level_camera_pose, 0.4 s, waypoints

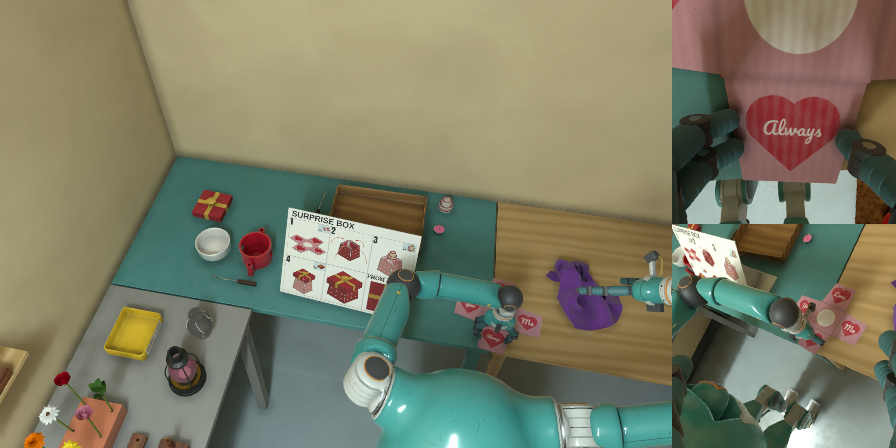R 612 1149 709, -47 73 50, 88 36 30, 126, tips 0 -75 146, 12 74 147, -12 74 147. L 467 1630 835, -1 100 2, 94 1 -35, 66, tips 0 45 145, 12 -39 146, -12 -36 146. Base. Camera 1647, -1 79 62, 100 1 0
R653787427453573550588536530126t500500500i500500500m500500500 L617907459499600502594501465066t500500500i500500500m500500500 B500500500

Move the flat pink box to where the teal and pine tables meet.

L616907459499600502594501465086t500506500i500488500m500485500
